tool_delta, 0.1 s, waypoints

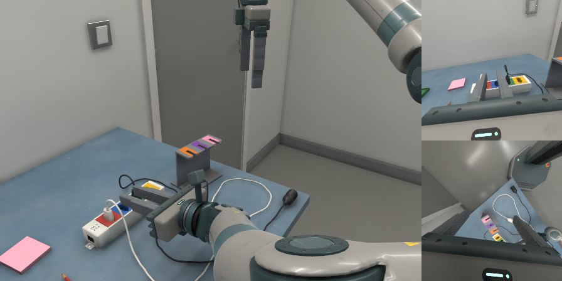R 100 264 842, 0 100 0, 12 0 -99, 128. L -176 470 611, -80 17 58, 59 1 81, 28. Camera 577, 0 48 88, 100 0 0

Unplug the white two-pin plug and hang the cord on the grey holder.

R500501500500500500500 L463484517500500500500
